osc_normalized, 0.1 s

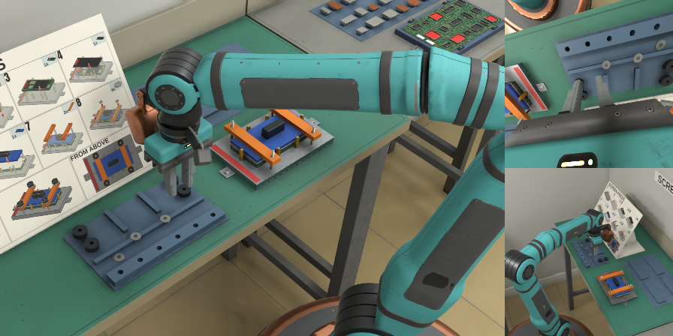R 353 255 63, 1 -1 -100, -14 99 -1, 26. Camera -451 742 984, 57 -46 -68, -58 -81 6

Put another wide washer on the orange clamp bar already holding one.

[-0.015, 0.040, -0.038, 0.000, 0.000, 0.000, 0.53]
